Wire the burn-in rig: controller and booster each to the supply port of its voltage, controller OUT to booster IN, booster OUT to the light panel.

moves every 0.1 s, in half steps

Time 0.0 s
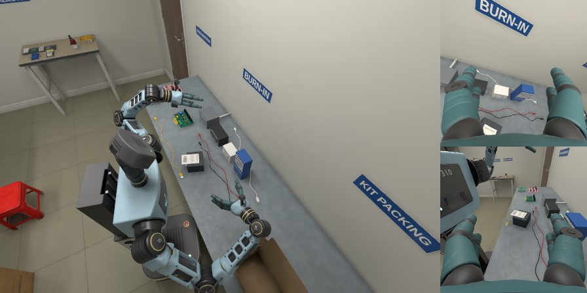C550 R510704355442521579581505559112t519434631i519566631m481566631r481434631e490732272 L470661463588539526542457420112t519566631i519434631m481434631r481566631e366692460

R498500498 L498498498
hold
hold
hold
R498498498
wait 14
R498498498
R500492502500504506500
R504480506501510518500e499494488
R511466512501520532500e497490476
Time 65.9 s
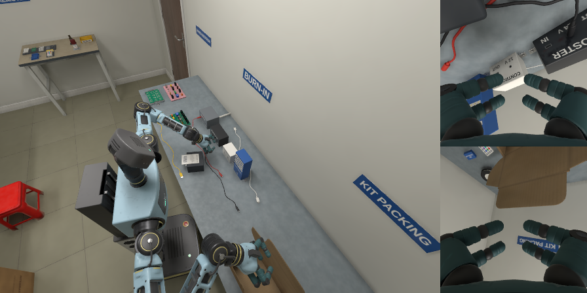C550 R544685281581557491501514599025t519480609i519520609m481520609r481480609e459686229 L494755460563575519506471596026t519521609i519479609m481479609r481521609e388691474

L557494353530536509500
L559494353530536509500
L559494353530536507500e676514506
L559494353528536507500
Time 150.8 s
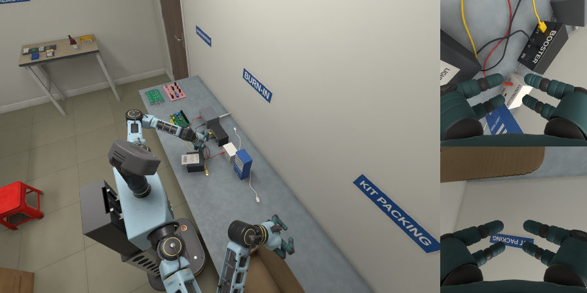C550 R564685303581557511477514596025t519480609i519520609m481520609r481480609e495686232 L479750463544581539543443570026t519521610i519479609m481479609r481521609e381694460

L515494355516572547500e591532520
L516500361501568556500e611534519
L514508369487564563500e627532512
L514526377475560565500e630532504
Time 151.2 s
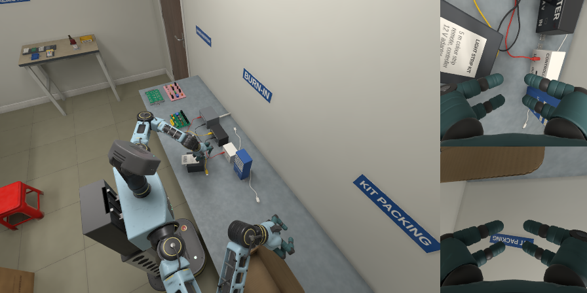C550 R564685303581557511477514596025t519480609i519520609m481520609r481480609e495686232 L481750440533590528579457544026t519521610i519479609m481479609r481521609e397700463

L513552385465556566500e626540492
L510578405465548558500e603544485
L505598434470538543500
L500600462479526527500
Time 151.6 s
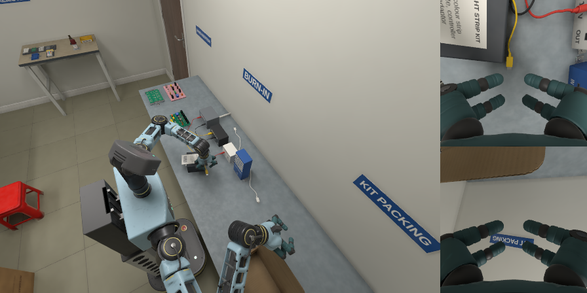C550 R564686303581558511477514596025t519480609i519520609m481520609r481480609e494686232 L483761424506600506597493523026t519521610i519479609m481479609r481521609e414706461

L499582482489514515500
L498556494
L498530498
hold
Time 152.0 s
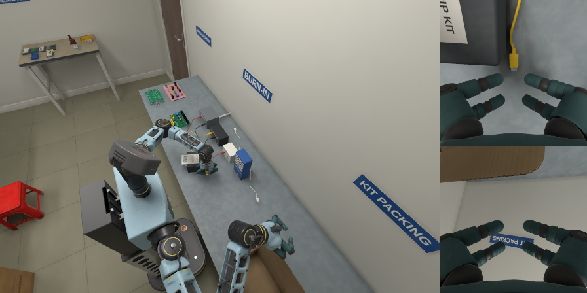C550 R564686303581557512477514596025t519480609i519520609m481520609r481480609e494686232 L483772421500600500599500517026t519521610i519479609m481479609r481521609e417711459

hold
hold
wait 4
L496500502
hold
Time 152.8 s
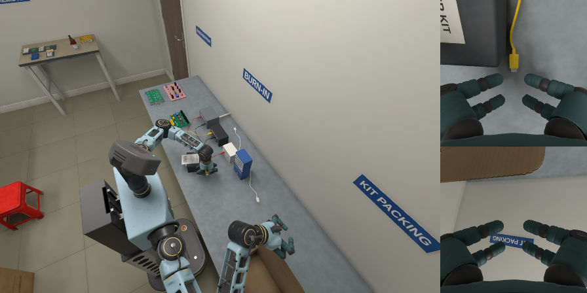C550 R564686303581558512477514596025t519480609i519520609m481520609r481480609e494686232 L483773422500600501599500517026t519521610i519479609m481479609r481521609e417711459

hold
hold
hold
L500508498498502500500
L500518498498504500500
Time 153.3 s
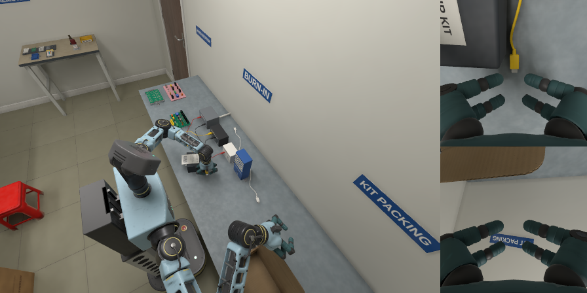C550 R564686303581557512477514596025t519480609i519520609m481520609r481480609e494686232 L483773422500600500599500517026t519521610i519479609m481479609r481521609e416711459

L500536498498508500500
L500548500500512498500
L500554500500512498500
L500552500
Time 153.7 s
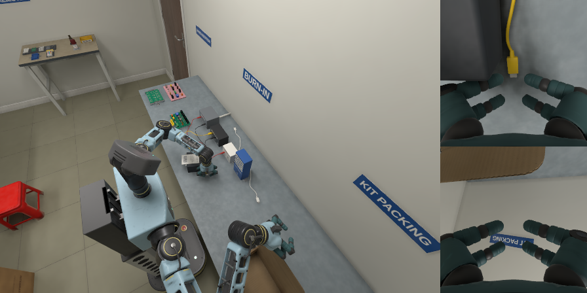C550 R564686303581558512477514596025t519480609i519520609m481520609r481480609e494686232 L483780422500600500599500512026t519521610i519479609m481479609r481521609e417713459

L498542500500506500500
L498528500
L498516500
hold
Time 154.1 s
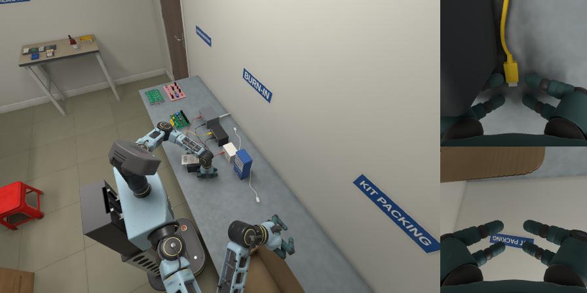C550 R564686303581558512477514596025t519480609i519520609m481520609r481480609e494686232 L483786422500600500600500509026t519521610i519479609m481479609r481521609e417715458

hold
hold
Lt500495500i500505500m500505500r500495500
hold
Lt500495500i500505500m500505500r500495500
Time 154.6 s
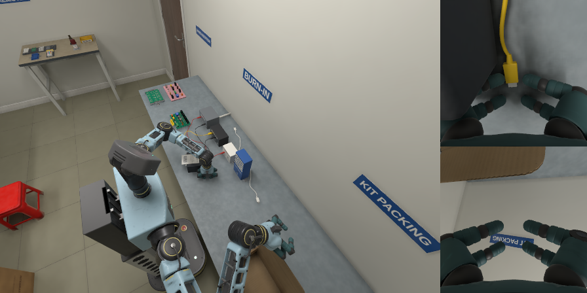C550 R564686303581557512477514596025t519480609i519520609m481520609r481480609e494686232 L483786421500600500600500509020t519518609i519482609m481482609r481518609e417715458

Lt500495500i500505500m500505500r500495500
Lt500495500i500505500m500505500r500495500
Lt500500501i500500501m500505500r500495500
Lt500501500i500499500m500505500r500495500
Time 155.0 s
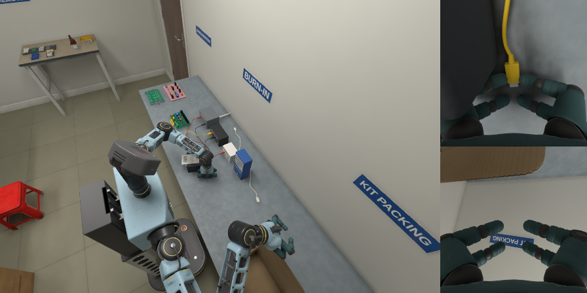C550 R564686303581557512477514596025t519480609i519520609m481520609r481480609e494686232 L483786421500600500600500509014t519514610i519485610m481488609r481512609e417715458

L498502500m500505500r500495500
Lm500505500r500495500
Lm500505500r500495500
Lt500499499i500502499m500501499r500499499
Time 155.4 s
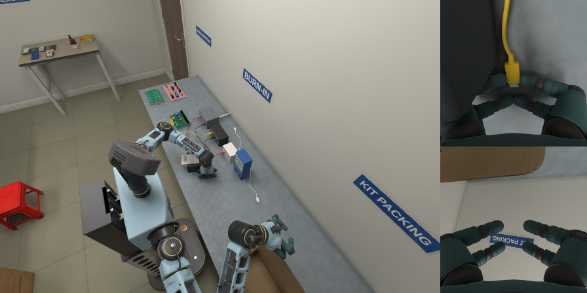C550 R564686303581558512477514596025t519480609i519520609m481520609r481480609e494686232 L483786421500600500600500509015t519515609i519484609m481493609r481507609e417715458

Lt500496498i500506497m500504496r500496496
Lt500494496i500510494m500507493r500493493
Lt500493496i500510494m500508493r500492493
L502498498i500510494
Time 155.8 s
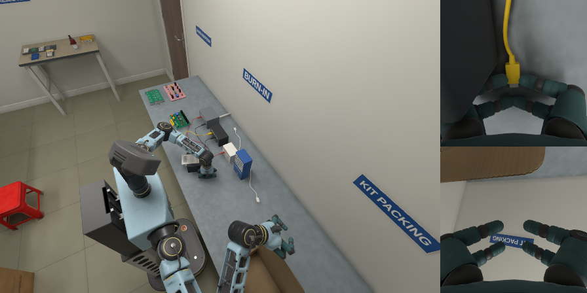C550 R564686303581558512477514596025t519480609i519520609m481520609r481480609e494686232 L483786421500600500600500509012t519514608i519486608m481494607r481506607e417715458

L508492494m500507495r500493495
L519488485500498500500
L533488474500494500500
L542490464500490500500
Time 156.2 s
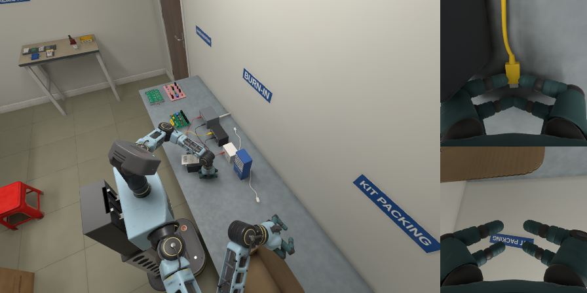C550 R564685303581557511477514596025t519480609i519520609m481520609r481480609e494686232 L486785420500600500599500510012t519513608i519486608m481495607r481505607e420716457

L546492458500488498500
L546496454500486498500
L544498450500484498500
L540502452500486500500
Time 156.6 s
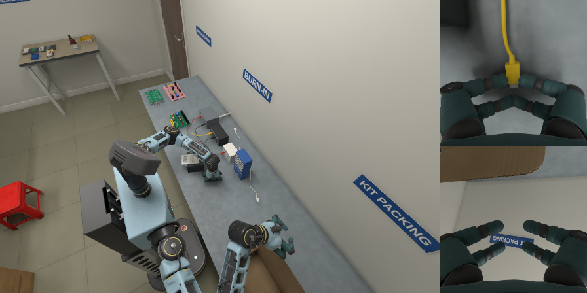C550 R564686303581558511477514596025t519480609i519520609m481520609r481480609e494686232 L493784414500600500599500516012t519513608i519486608m481495607r481505607e429718453

L534504454500488500500
L526506461500490498500
L517506469
L509504480500496498500
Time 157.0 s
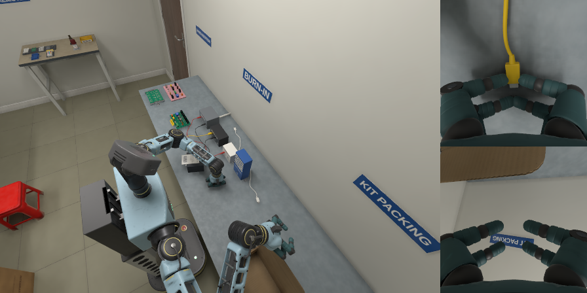C550 R564686303581558511477514596025t519480609i519520609m481520609r481480609e494686232 L498785406500600500597500523012t519513608i519486608m481495607r481505607e435720448

hold
hold
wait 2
Lt500497499i500505498m500504498r500496498
Lt500500501i500500501m500499500r500499500
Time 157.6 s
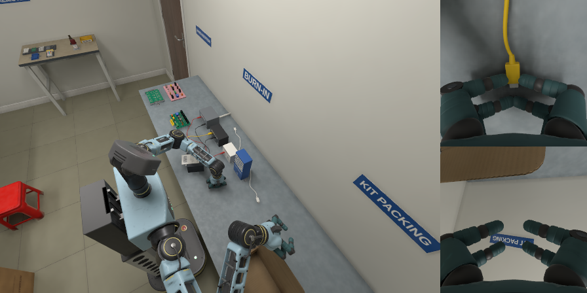C550 R564686303581558512477514596025t519480609i519520609m481520609r481480609e494686232 L499785405500600500597500524012t519514608i519486608m481494607r481506607e436721448

Lt500502500i500498500m500498500r500502500
Lt500504499i500496499m500496499r500504499
Lt500508499i500492499m500488500r500513500
Lt500508500i500492500m500488501r500512501
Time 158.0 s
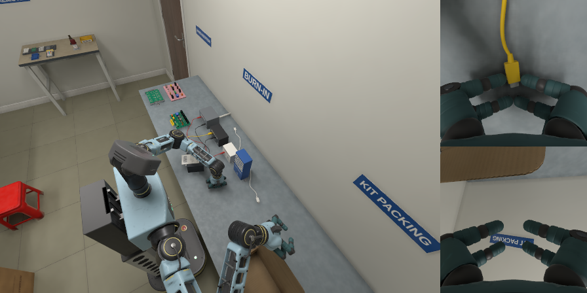C550 R564686303581558512477514596025t519480609i519520609m481520609r481480609e494686232 L499785405500600500597500524020t519518608i519482608m481490607r481510607e436721448

Lt500503501i500497501r500510502
Lm500495501r500506501
Li500502500m500497501r500503501
hold
